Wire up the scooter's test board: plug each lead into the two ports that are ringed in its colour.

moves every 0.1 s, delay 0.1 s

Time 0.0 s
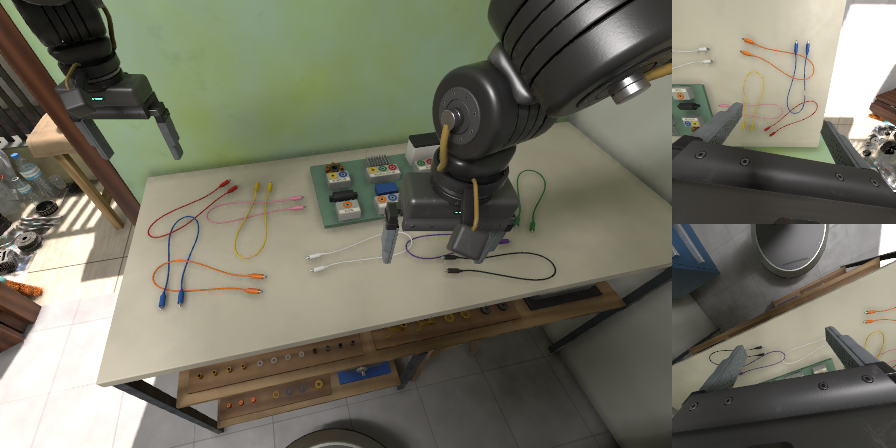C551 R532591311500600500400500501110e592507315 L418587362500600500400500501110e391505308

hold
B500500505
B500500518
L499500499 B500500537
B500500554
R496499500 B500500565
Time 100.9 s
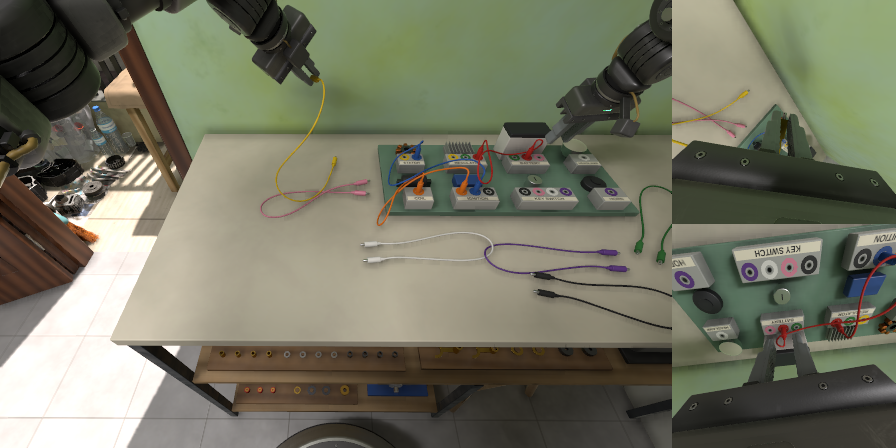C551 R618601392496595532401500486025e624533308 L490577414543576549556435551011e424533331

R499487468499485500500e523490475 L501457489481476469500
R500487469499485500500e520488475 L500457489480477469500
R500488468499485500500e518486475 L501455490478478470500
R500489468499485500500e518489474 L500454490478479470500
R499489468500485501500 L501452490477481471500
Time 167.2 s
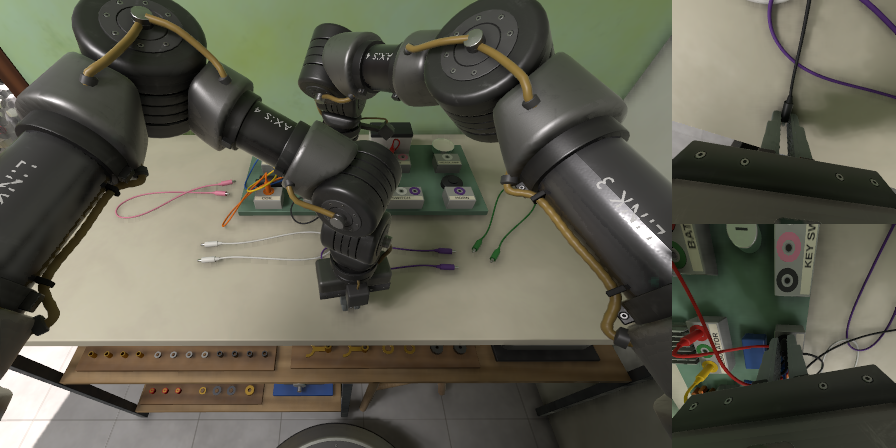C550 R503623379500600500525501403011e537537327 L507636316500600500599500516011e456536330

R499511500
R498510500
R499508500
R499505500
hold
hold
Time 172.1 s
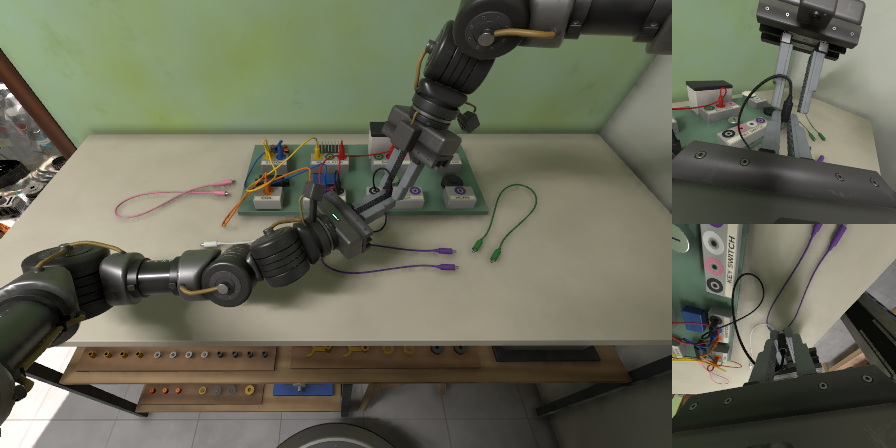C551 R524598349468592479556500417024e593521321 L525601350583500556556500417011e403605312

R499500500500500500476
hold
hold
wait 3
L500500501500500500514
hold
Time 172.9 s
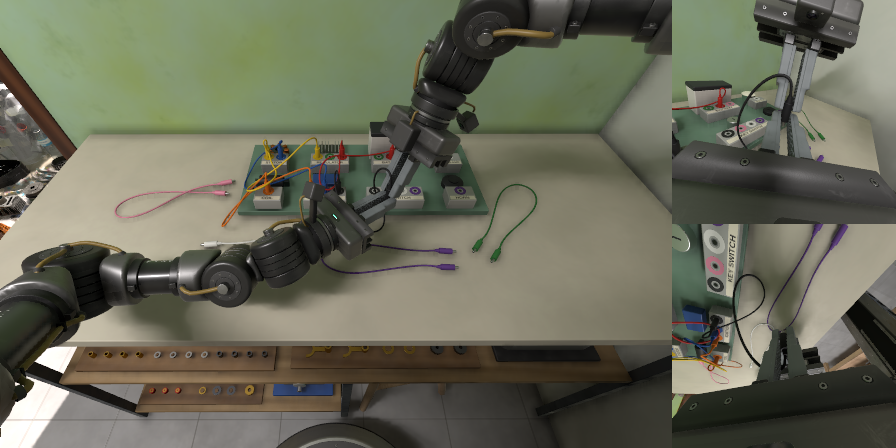C551 R524598350468592479556501417011e593521321 L525601350583500556556500417011e403605312

hold
hold
R502500501 L496500497e496497500
R504500504 L489500492
R506500511500501499500 L475498486500500501500
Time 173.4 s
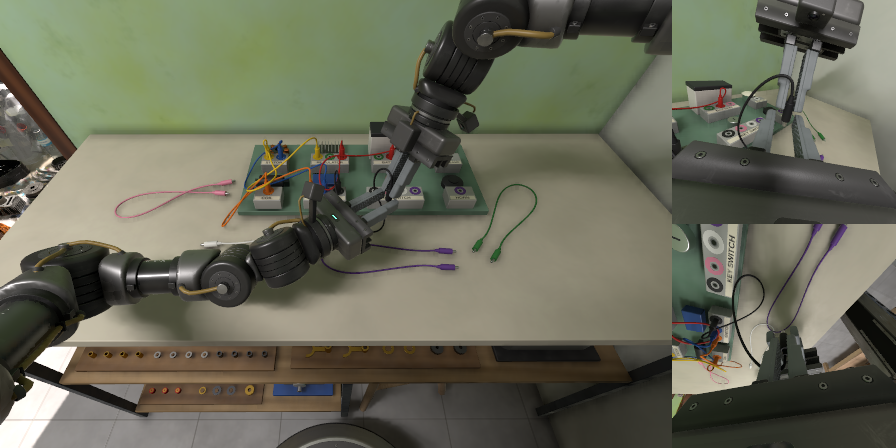C551 R524598350468592479556500417011e593521321 L524601350583500556556500417025e403605312

R506501519500504499500 L461494479499501503500
R503501525501507499500 L449490485498502509503
R500503529501510498500 L443488499496504518500e439427501
R498505530501511498500 L440490515495506525500e442400505
R497507531501512498500 L437494525494507528500e449395499
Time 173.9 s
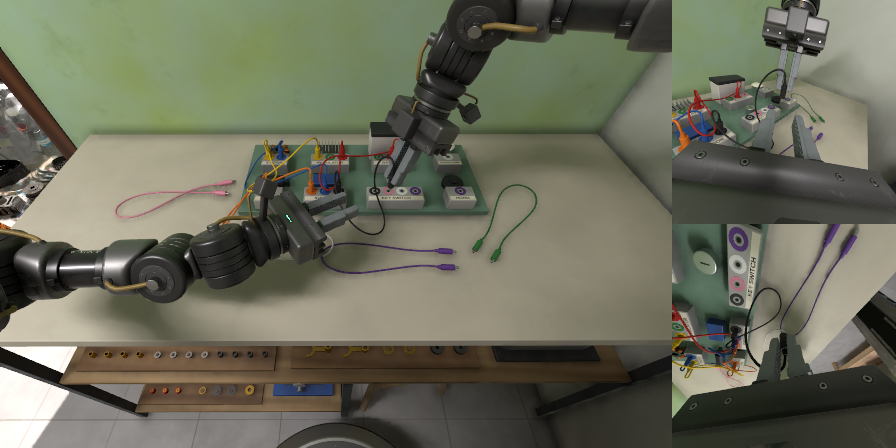C550 R526599360468593482548500412011e590522323 L504598345584514553553506415028e384593308

R495509529501512499500 L436499529493508528500e462409491
R494510529501513499500 L436502531493508528500e475425489
R493514526501512499500 L437503531492509527500
R493518525501510499500 L437505532492510527500
R494521521501507499500 L438507534492511527500
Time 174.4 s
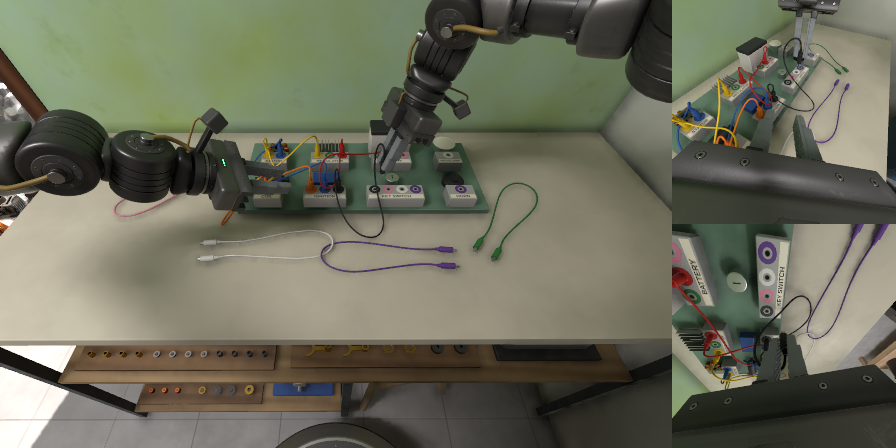C551 R524602373467594489530499405011e581525326 L475597359575553539536517408028e367553306

R496523515501504500500 L439510533492512526500
R498521509 L439512534491512526500e523464517
R499515505500501500500 L441514534491513525500e532465523
R500508502 L443517534491514525500
L442523534490515525500
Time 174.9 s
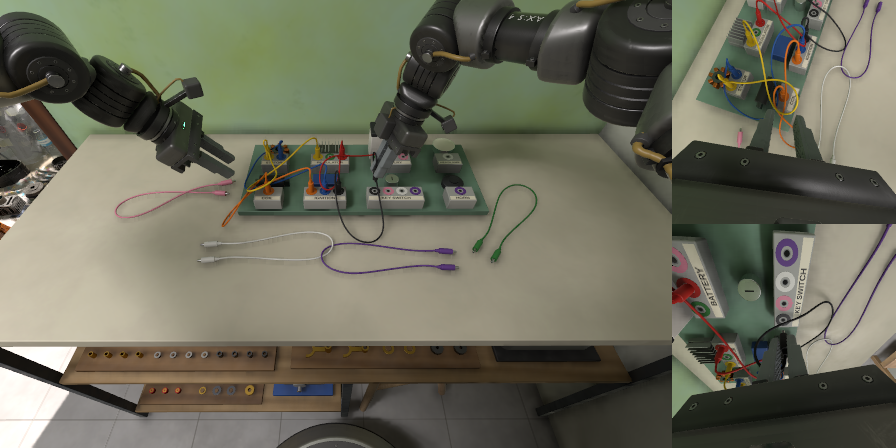C551 R522612379467594491525500403011e575533329 L447604374553583518511514402028e373538309

R500501500 L447526532490514523500
R500500500 L456530529491513520500
L470529521493510515500
L484525513
L494518506
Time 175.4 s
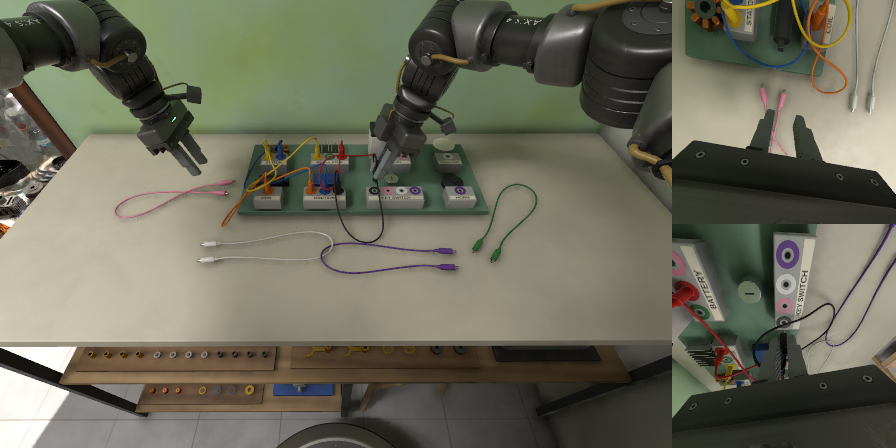C551 R522613378467594491525500403011e575534329 L427616387527596497489500401028e400533324

L498510502
hold
hold
hold
hold
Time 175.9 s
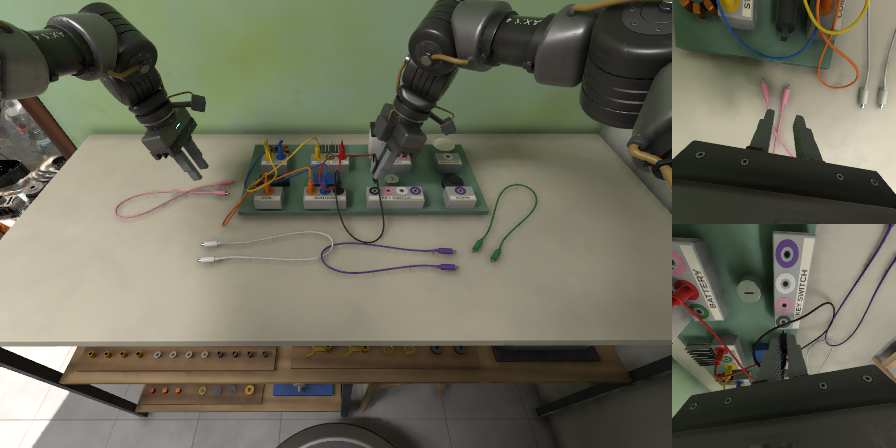C551 R522613379467594491525500403011e575534329 L426619388526596497488500401028e404536327

hold
R501505498 L507504499500502500500
R502510498 L514510499500503500500
R502513498 L522521498500504500500
R501510500 L523528498500504500500
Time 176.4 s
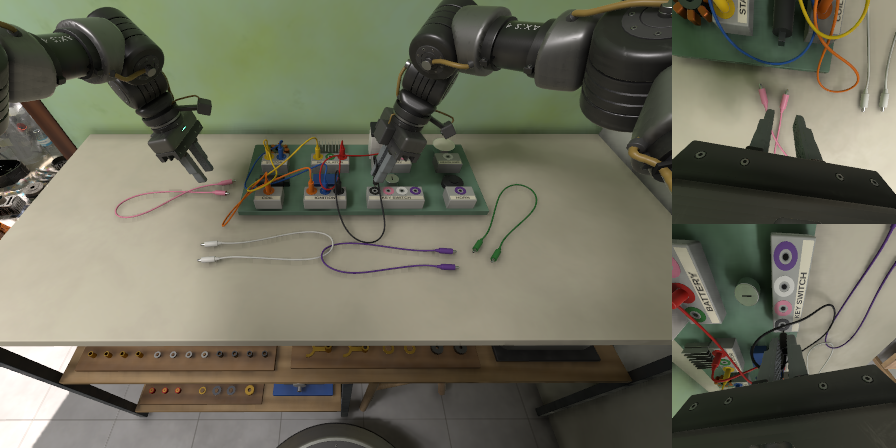C550 R523615378467594491525500403011e576535329 L429622388526597496486500401028e405537327

R500509500 L520532497
R500508500 L515529498
R501509500 L509521498501500500500
R502511500 L505514499501500500472
R503516500 L502507500
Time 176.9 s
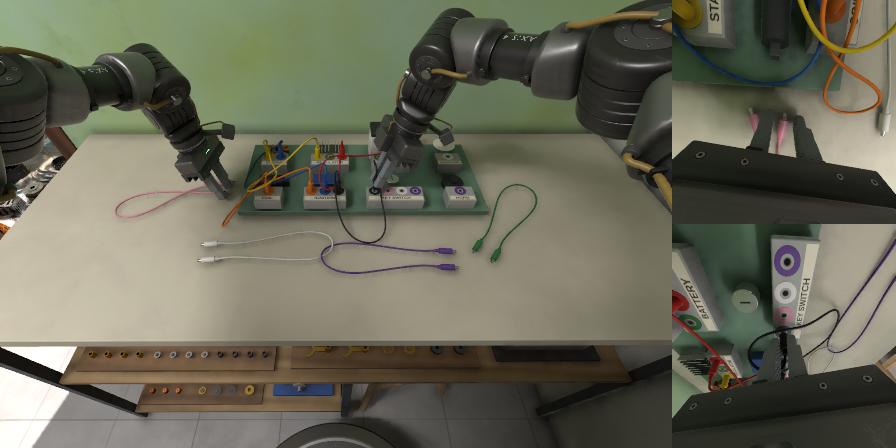C550 R523619378467594491525500403011e576537330 L437634387526597496483500401028e408545330

R504519501
R504519501
R502517500
R500512500
R499510500
